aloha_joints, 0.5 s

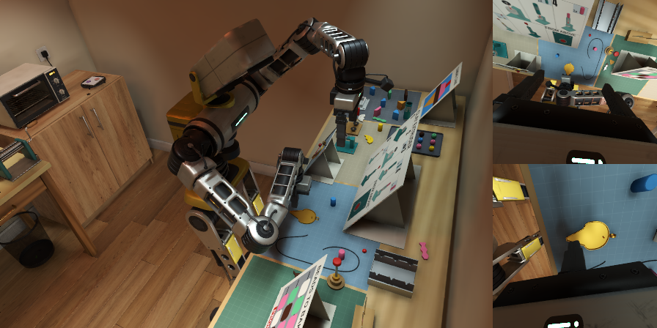R joints 59 18 -85 119 -119 100 -1, 282 -7 52, 0 0 -100, 99 13 0, 0. L joints 132 0 -108 59 -46 98 -125, 449 -20 409, 0 0 -100, 0 -100 0, 110. Torso joints 465. Base. Camera 629 -822 982, -41 65 -64, 89 45 -12
[2.298, 0.006, -1.883, 1.035, -0.804, 1.717, -2.173, 1.00, 1.027, 0.307, -1.476, 2.069, -2.068, 1.739, -0.009, 0.00, 0.465, 0.000, 0.000, 0.000]

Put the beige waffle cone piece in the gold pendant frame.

[2.299, 0.005, -1.883, 1.032, -0.804, 1.719, -2.174, 1.00, 1.177, 0.445, -1.540, 2.081, -1.976, 1.757, -0.178, 0.41, 0.464, 0.000, 0.000, 0.000]
